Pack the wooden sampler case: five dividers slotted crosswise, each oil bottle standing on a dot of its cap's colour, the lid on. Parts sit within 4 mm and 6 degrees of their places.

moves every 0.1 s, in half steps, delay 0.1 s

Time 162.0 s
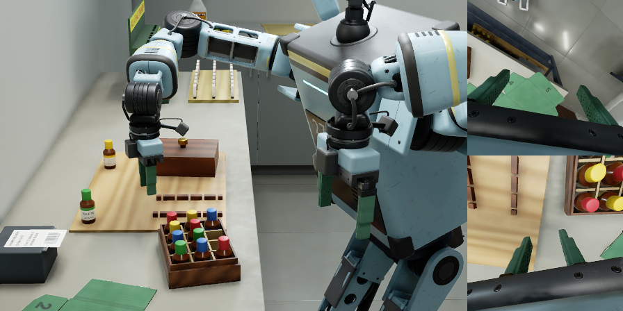C521 R451660605501600501539500408044e470584676 L546620489499600500536500407110e622551485

R403500532500500500500e496516497
R405502531e495516491
R407504531
R415504528
R428506523
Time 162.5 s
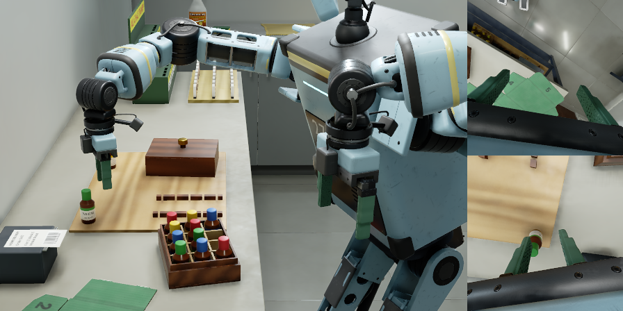C521 R425661614501600501539500408044e469588675 L546620489499600499536500407110e622551485

R450508516
R469508510
R486506504
hold
hold
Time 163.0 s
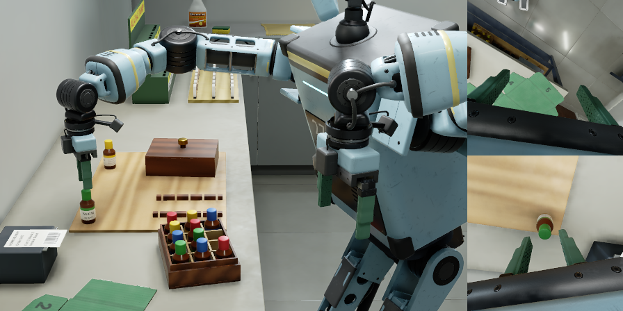C521 R415663617501600501539500408044e468592670 L546620489499600499536500407110e622551485

R500512500
R498526500
R498532500
R498530500
R500526500
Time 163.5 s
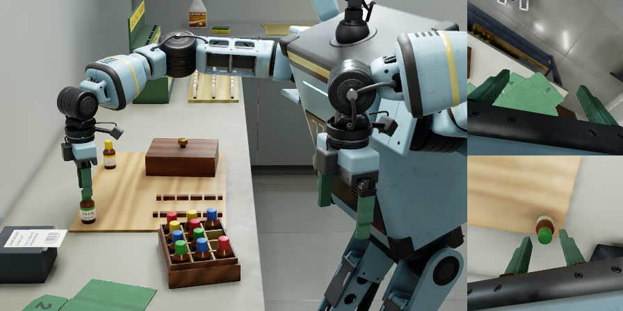C521 R415668617501600501539500408044e467595670 L546620489499600500536500407110e622551485

R502520500502500500500e499504492
R500510500e501498492
R500502498500500500500
hold
R500502500500500500460
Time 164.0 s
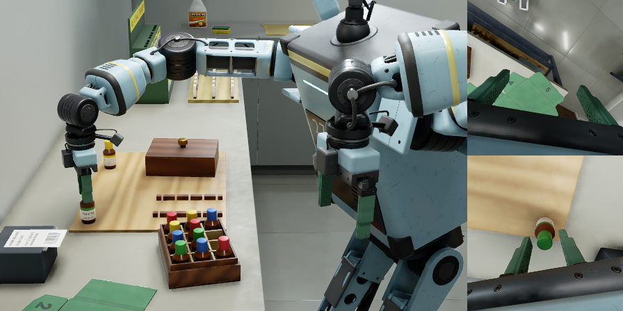C521 R415671617501600501539501408044e467596669 L546620489499600500536500407110e622551485

R500500500500500500460
R500500500500500500460
hold
hold
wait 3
R500484500
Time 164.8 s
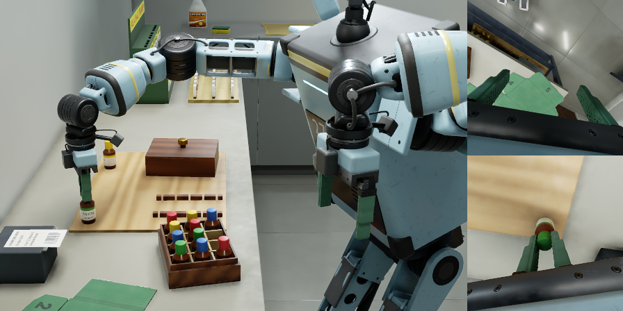C521 R415672617501600501539501408021e467596668 L546620489499600500536500407110e622551485

R500466500
R504444498
R513428494
R531420486e506452513
R552424478e508448515
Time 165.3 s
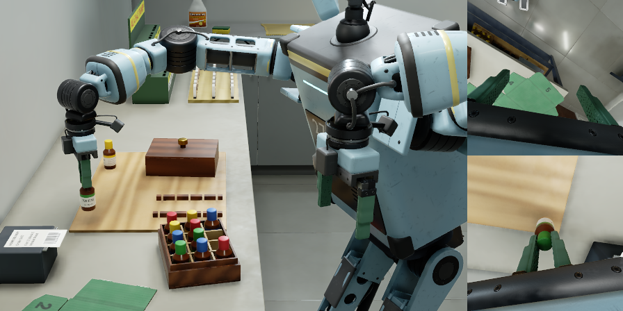C521 R416660617501600501539501408021e468591671 L546620489499600500536500407110e622551485

R571438469e510454517
R582454462e510464513
R588472459e507474507
R592486459e506476501
R592494457
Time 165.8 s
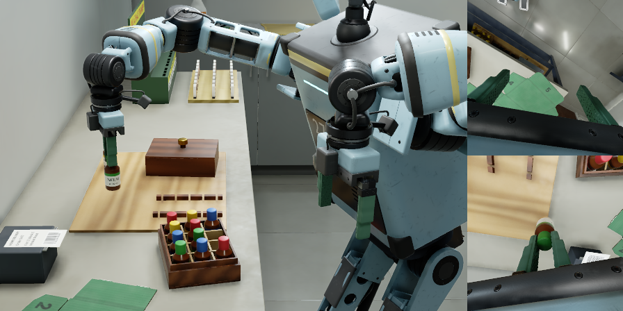C521 R435645608500600502539501408021e470580674 L546620489499600500536500407110e622551485

R594498457500500500500
R594500457
R593500455
R592502457e504482463
R594502457500500500500e505480459
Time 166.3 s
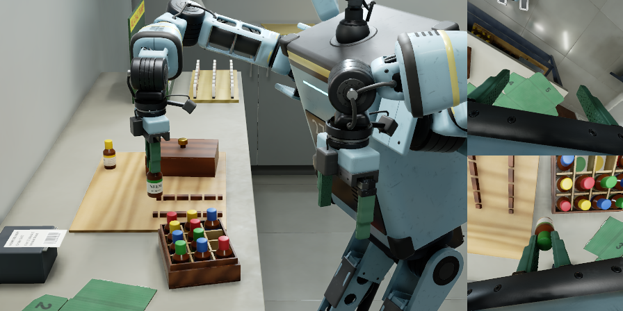C521 R461644596500600501539501408021e471575670 L546620489499600500536500407110e622551485

R594502457e506482453
R592502457
R582504460
R571508467
R550510478
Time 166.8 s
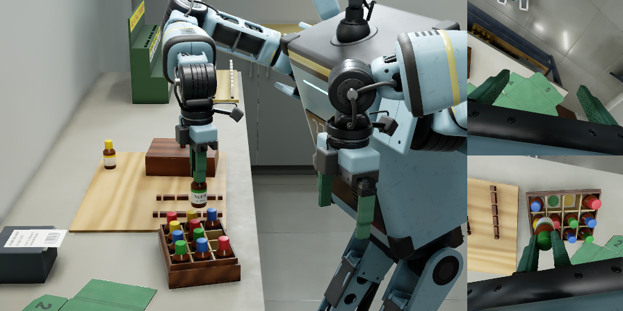C521 R486645584499600502539502408021e473571656 L546620489499600500536500407110e622551485

R529510489
R511506495
hold
R500500500
hold
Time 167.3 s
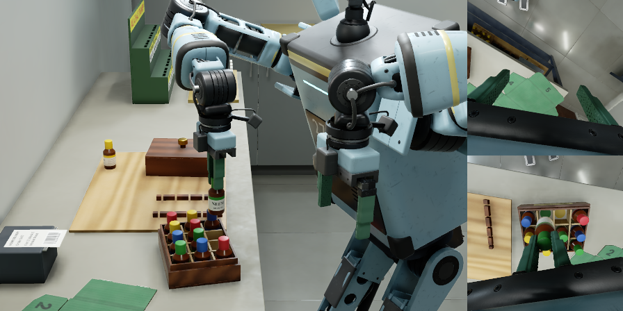C521 R493647581500600501539501408021e474571651 L546620489499600500536500407110e622551485

R500504500
R498518500
R498532500
R500544498e497516488
R500548498
R500544500
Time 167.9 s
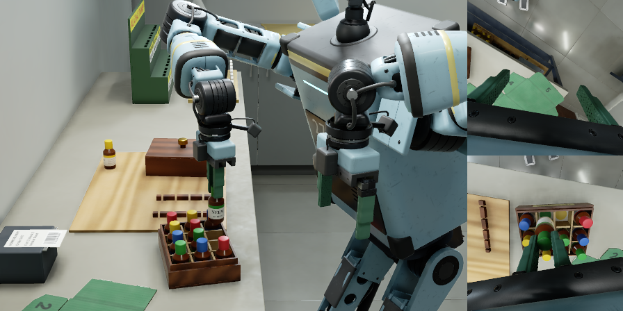C521 R493653581500600501539501408021e473574650 L546620489499600500536500407110e622551485

R500536500
R500534500
R500534500
R500532500
R500532500
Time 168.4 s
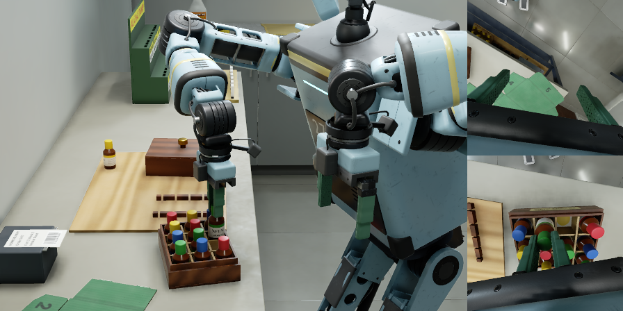C521 R493664581500600501539501408021e472580647 L546620489499600500536500407110e622551485

R498530500
R500526500e499512492
R500516500e501502494
hold
hold
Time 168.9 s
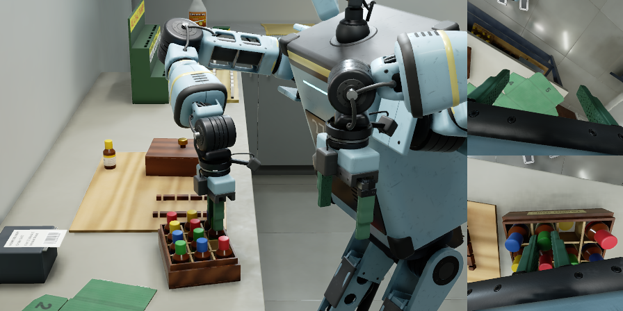C521 R493672581500600501539501408021e471583646 L546620489499600500536500407110e622551485

hold
R500500500500500500516
hold
hold
hold
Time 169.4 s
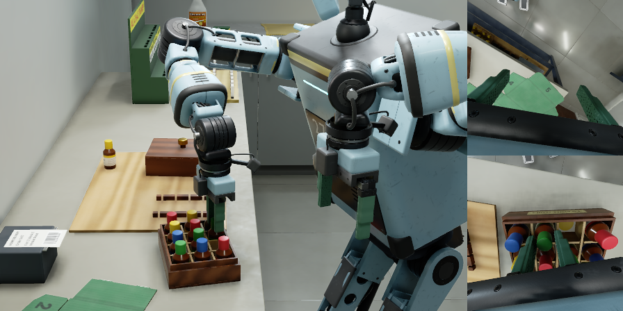C521 R493672581500600501539501408037e471583646 L546620489499600500536500407110e622551485

hold
hold
R500482500
R500464502500500500508
R495450509
R486446522
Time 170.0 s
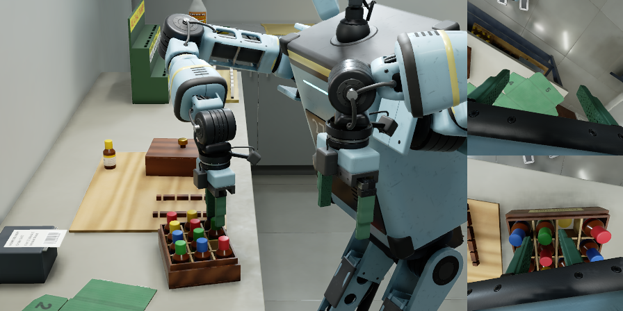C521 R493666581500600501539501408045e471581647 L546620489499600500536500407110e622551485

R466464550
R449488577500502500500e493490590
R440500590500504500500e496496601
R440500592500504500500e502504600
R440498590500504500500e510500598
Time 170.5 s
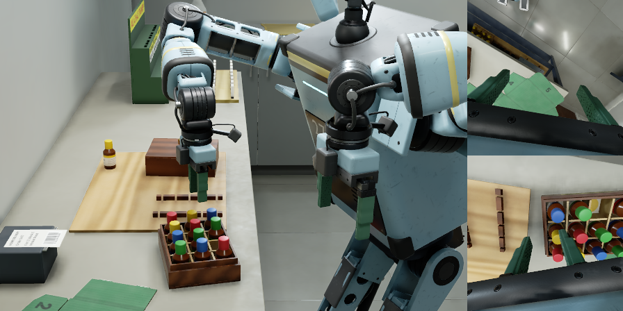C521 R481660599500600501538501407045e470577666 L546620489499600500536500407110e622551485

R442502589500506500500
R442502589500508500500
R440500590502508500500
R440500592502508500500e528510581
R442500589500508500500e531510575
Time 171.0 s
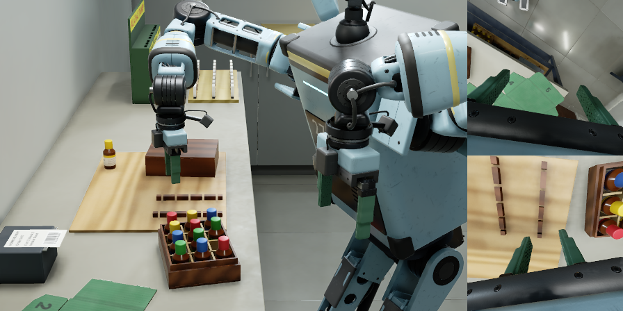C521 R465660624500600501532501405045e475580693 L546620489499600500536500407110e622551485

R442500589502508500500e530514567
R440500590502506500500e531514561
R442500589500506500500e531520555
R440498588500508502500e530530553
R442504589502508500500
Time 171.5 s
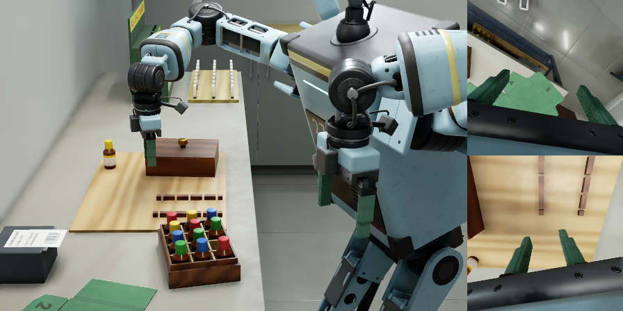C521 R449660648501600501525500403045e484584712 L546620489499600500536500407110e622551485

R442500589502508500500
R442498589500508502500
R442500589500508502500
R440502590502506500500
R440502590502506500500e502504504
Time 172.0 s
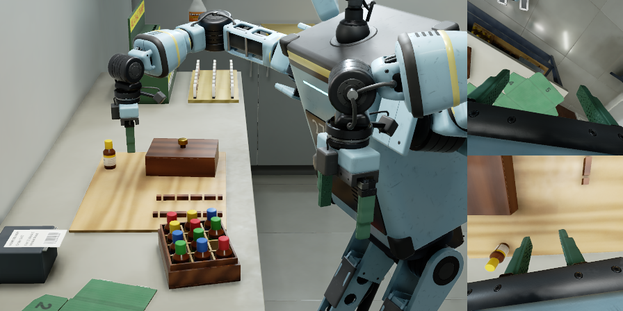C521 R433660673501600501518501402045e490590721 L546620489499600500536500407110e622551485

R440502588500506500500
R442502587500504502500
R449504581
R454506568e488500485
R465508548
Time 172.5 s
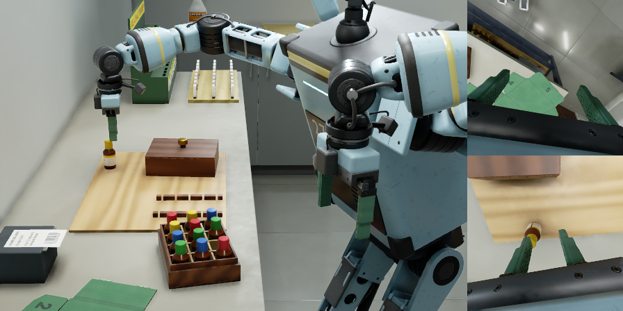C521 R418661697501600501514501401045e490592721 L546620489499600500536500407110e622551485

R479510529
R491508513
hold
R500500500500502500500
hold
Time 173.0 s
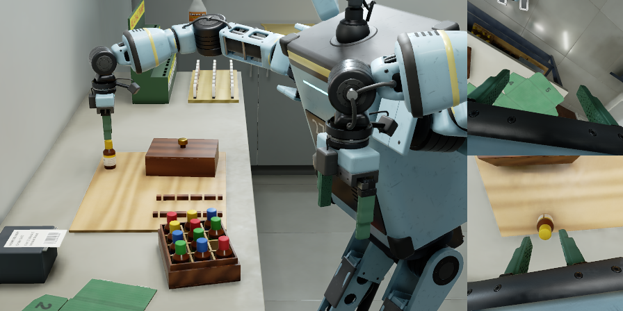C521 R414663703501600501514501401045e487593718 L546620489499600500536500407110e622551485

R500502498
R500512498
R500522500
R498528500
R498528500
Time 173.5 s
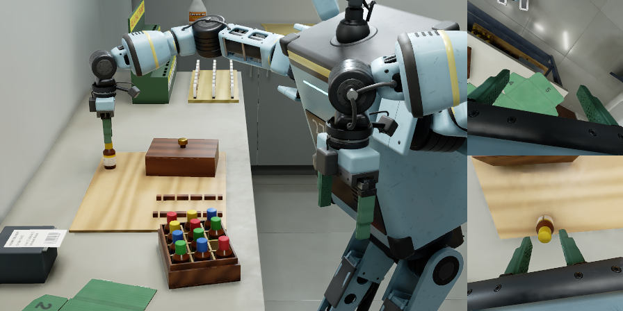C521 R414666703501600501514501401045e487594718 L546620489499600500536500407110e622551485

R500524500
R500518500
R500510500
hold
hold
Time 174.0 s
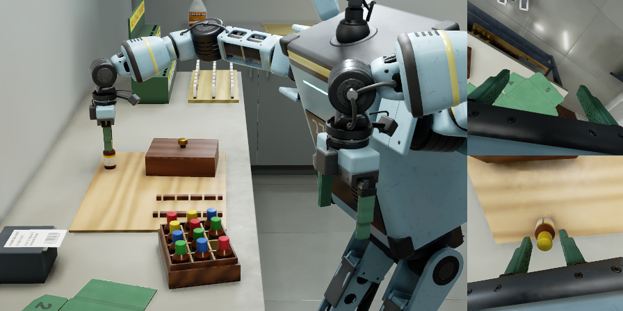C521 R414671703501600501514501401045e486596717 L546620489499600500536500407110e622551485

R500500500500498500460
R500500500500500500460
R500500500500500500461
hold
hold
hold
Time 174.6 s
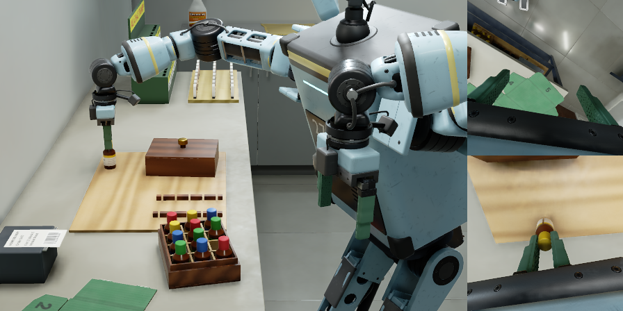C521 R414671703501600501514501401019e486596717 L546620489499600500536500407110e622551485

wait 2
R500484500
R502462498
R505438493e511474509
R510420485e511466509
R524416465
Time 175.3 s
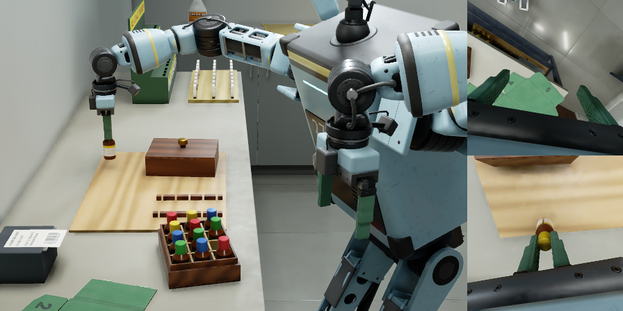C521 R414661702501600501514501401019e487593719 L546620489499600500536500407110e622551485

R538426443
R546444426
R552462415
R556478409e502486500
R557488407e497484494
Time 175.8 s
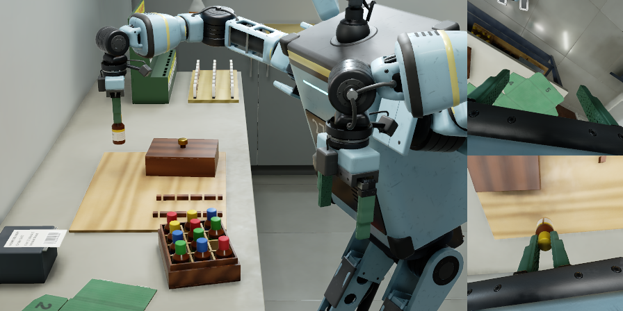C521 R426645683500600502514502401019e491587722 L546620489499600500536500407110e622551485

R559496406e491486489
R559502406e488488483
R557500405e483486476
R557498405e478484470
R557502407e473484463
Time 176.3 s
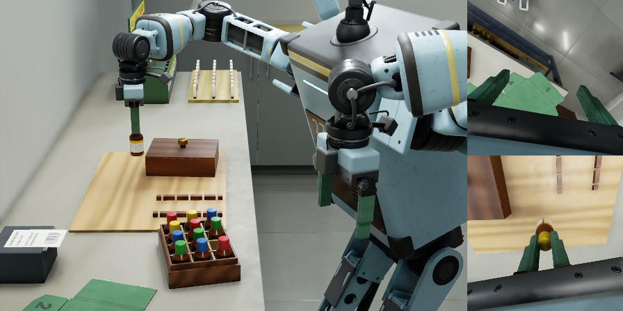C521 R442644657500600502514502401019e489583718 L546620489499600499536500407110e622551485

R557500407e473480457
R557500407e472480447
R557500407e471478443
R559502406e470478435
R557498407e471476429
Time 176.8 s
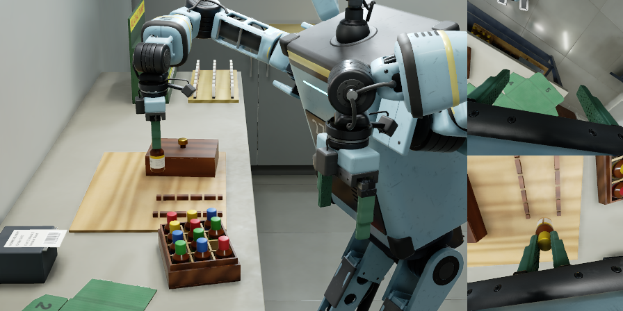C521 R458644631501600501514501401019e481578705 L546620489499600499536500407110e622551485

R557500407e475480422
R557500407e476480416
R559500406e481482412
R557498407498500500500e485482409
R557502407e491488404
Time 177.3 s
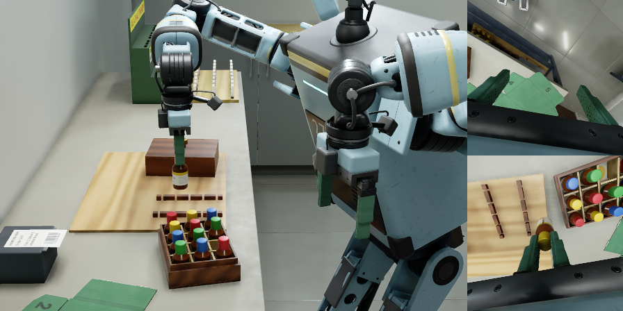C521 R474644605500600501514501401019e474572682 L546620489499600499536500407110e622551485

R557502407e497490404
R558502409
R558502409
R552504415
R546506426e517498419
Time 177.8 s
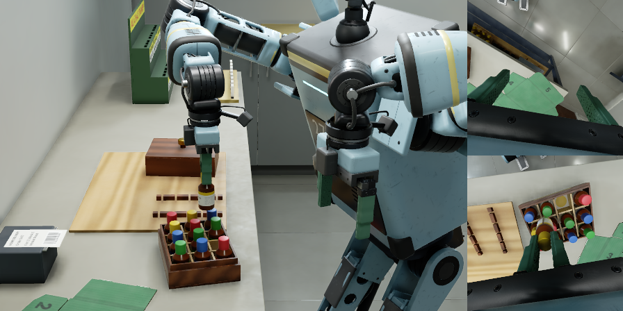C521 R489645580500600501514501401019e474570654 L546620489499600499536500407110e622551485

R532508448
R519510472
R509506487
hold
hold
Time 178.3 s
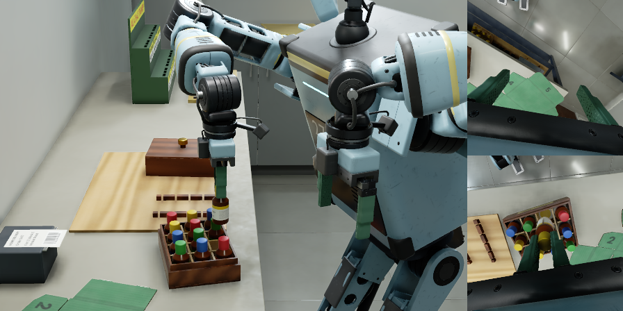C521 R496647570500600501514501401019e476570640 L546620489499600499536500407110e622552485

hold
R500518500
R498534500
R498546500
R500548500
R500544500
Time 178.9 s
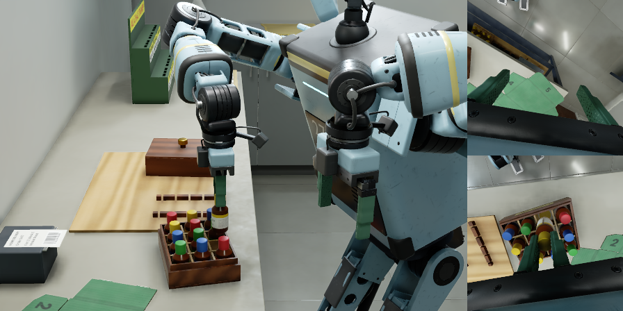C521 R495653570500600501514501401019e475574639 L546620489499600500536500407110e622552485

R500536500
R500532500
R500532500
R498532500e501510492
R500534500
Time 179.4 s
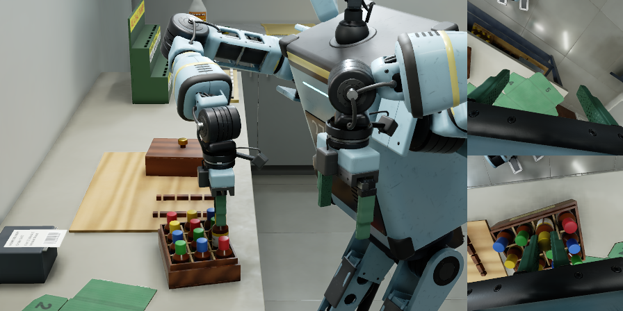C521 R496664570500600501514501401019e474580637 L546620489499600500536500407110e622552485

R500530500
R500528502
R500514500
hold
hold
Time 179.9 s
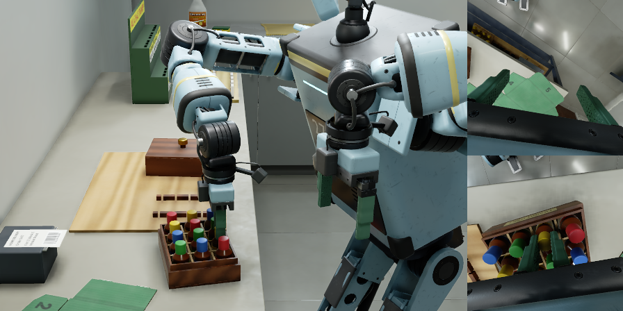C521 R496671570500600501514501401019e474583636 L546620489499600500536500407110e622551485

R500500500500500500518
hold
hold
hold
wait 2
R500482500
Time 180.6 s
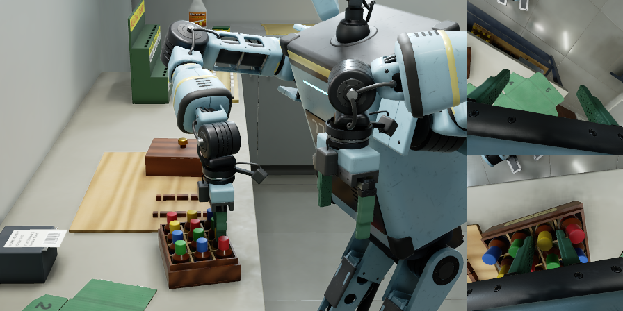C521 R496671570500600501514501401037e474583636 L546620489499600500536500407110e622551485

R500462502500500500515
R499440506
R496432521
R487450556500498500500e493460563
R481478591500494500500
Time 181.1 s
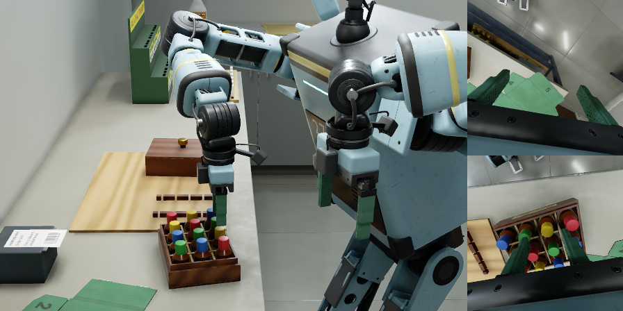C521 R495660572500600500514500401052e474577640 L546620489499600500536500407110e622551485

R477494608500488500500
R475500612500482500500
R477500608502474500500e499496609
R478500603502466500500e507500608
R478500599502462500500e513506607
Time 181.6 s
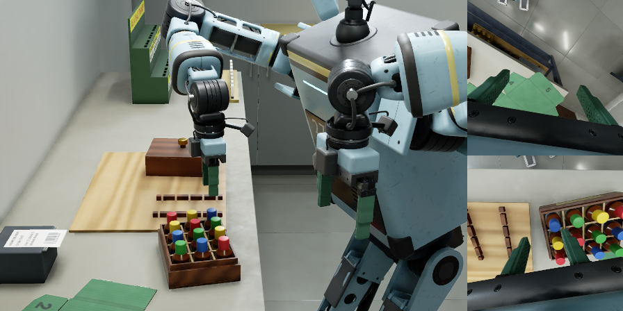C521 R489657600500600500528500404052e472573669 L546620489499600500536500407110e622551485

R477500595502462500500
R479502593502464500500
R479500593502462500500
R481500593502462500500e540518602
R481500593500462500500e550522599
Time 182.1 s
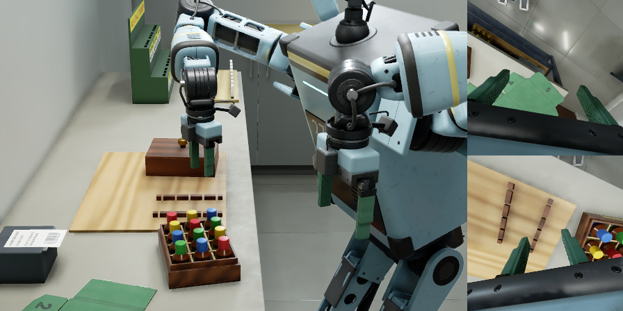C521 R483657626501600500560500420052e478578699 L546620489499600500536500407110e622551485

R479500593500462500500e558530598
R479500593502462500500e563546593
R481500593502462500500e569556586
R481502595502462500500
R479502595502462500500
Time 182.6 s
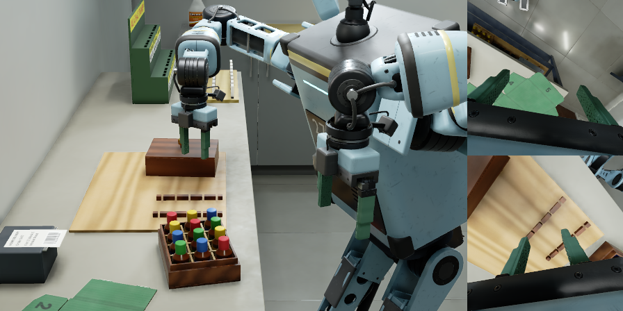C521 R478657652501600500585499447052e495589726 L546620489499600500536500407110e622551485

R479500593502462500500
R477502597502462500500
R476504602500464500500
R476506606500468500500e576550531
R478508605502474500500
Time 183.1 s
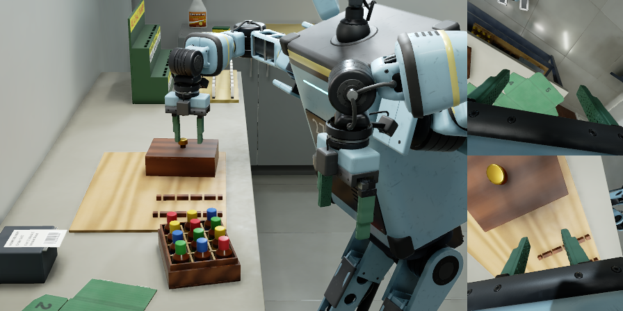C521 R473657679501600500598499480052e517602741 L546620489499600500536500407110e622551485

R479512597502482500500
R480514585502490502500
R485518558
R492520533
R495514513
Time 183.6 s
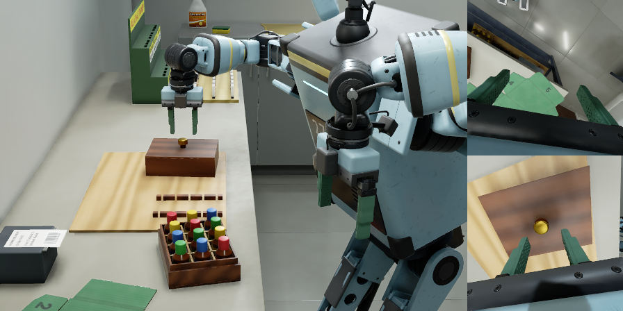C521 R468661703501600501600499494052e530610745 L546620489499600500536500407110e622551485

R498504502e500510498
Re498506498
hold
hold
R498510500498498500500
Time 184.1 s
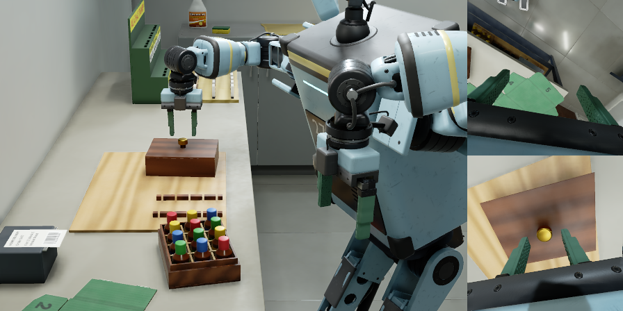C521 R467663705501600502600499494052e531611745 L546620489499600500536500407110e622551485

R498522500
R500528500
R500528498
R500524500
R500518500
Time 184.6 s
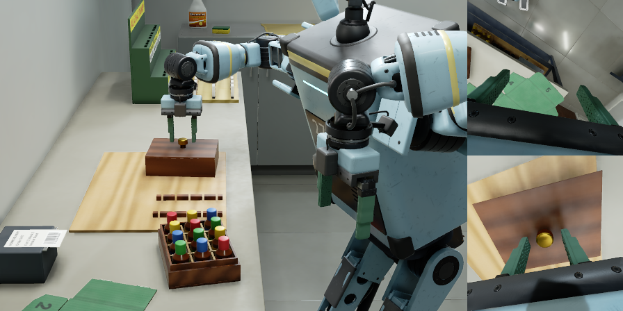C521 R467668704501600501600499495052e531611745 L546620489499600500536500407110e622551485

R500510500
hold
hold
R500500500500500500460
R500500500500500500460
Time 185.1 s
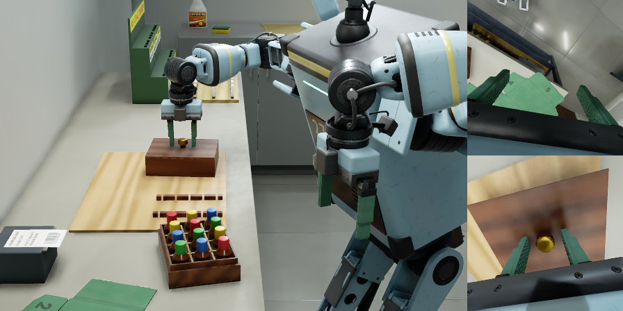C521 R467671704501600501600499495052e531610745 L546620489499600500536500407110e622551485

R500500500500500500460
R500500500500500500473
hold
hold
R500484500
R500466498
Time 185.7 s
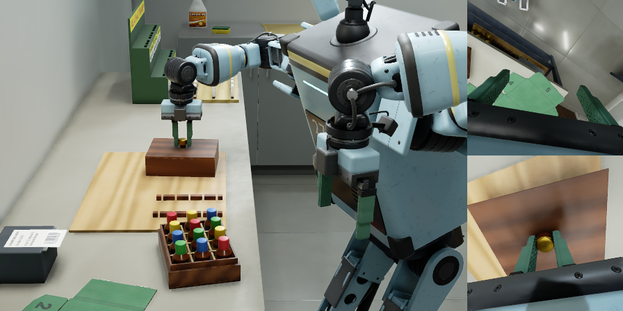C521 R467671704501600501600499495026e531610745 L546620489499600500536500407110e622551485

R501440492e496502498
R502422484e492500499
R505418461500504500500e475490495
R509424437500508500500
R510440418500514500500
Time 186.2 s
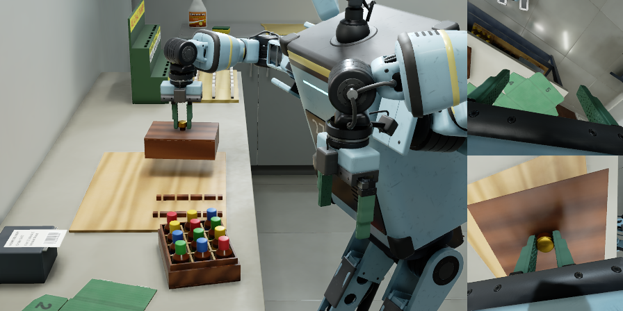C521 R468654700501600501600499494026e528610745 L546619489499600499536500407110e622551485

R511458406500520500500
R512476400500526500500
R512486398498532500500
R512494398498534500500
R512498400498536500500e426448452
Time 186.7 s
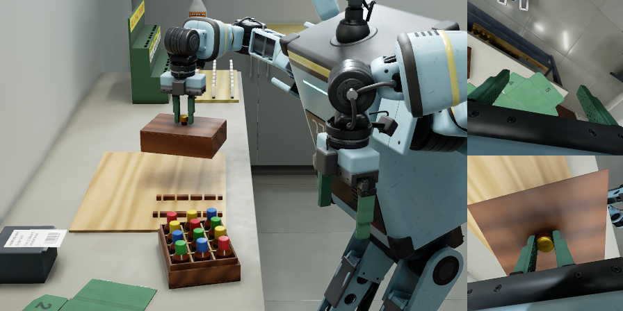C521 R471644675500600501596500472026e512598738 L546620489499600499536500407110e622551485

R512500400498536498500e431446442
R512500400498536500500e432444434
R512502400500538500500
R512500402500538500500
R512498400498536500500
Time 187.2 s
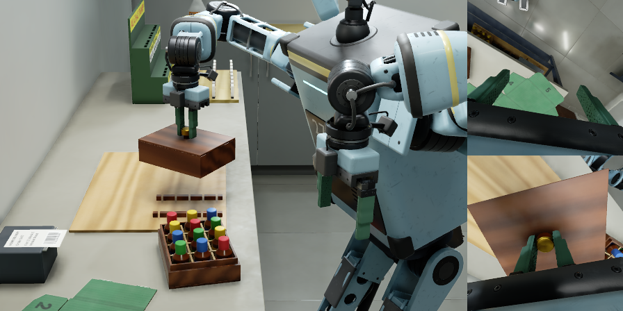C521 R474644648500600501581500441026e492583721 L546620489500600500536500407110e622551485

R510500400498536500500
R512500400498536500500e454464405
R512500402498536500500e462468402
R510500402498536500500e468476401
R512500402498536500500e474482398
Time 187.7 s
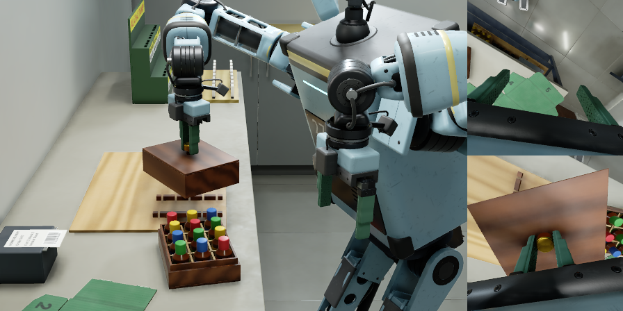C521 R477644621500600501556501417026e478573695 L546620489499600499536500407110e622551485

R512500398498534500500e481480395
R514500396498532500500e487484393
R514502396500526500500e493492392
R514504396500520500500e500500395
R513504404498514500500e503506407
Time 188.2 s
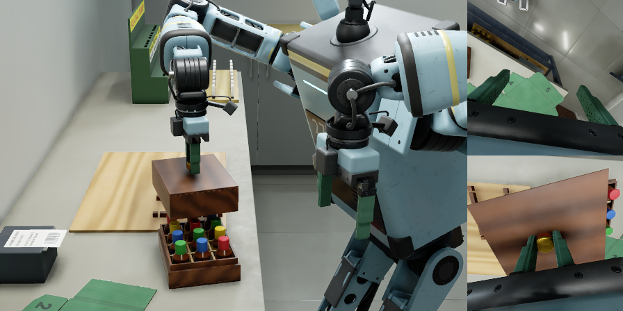C521 R481644592500600501528501404026e473569666 L546620489499600499536500407110e622551485

R510504418e507506425
R508510445500502500500e506510445
R502508468e504506469
R501510488e501506488
R500500496498500500500
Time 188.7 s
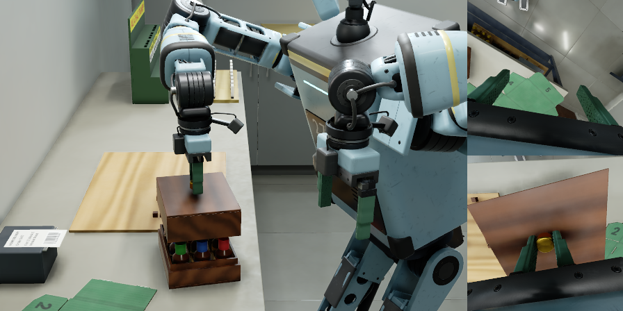C521 R483647573501600501521501402026e474571647 L546620489499600500536500407110e622551485

R500500502
hold
hold
hold
R500510500
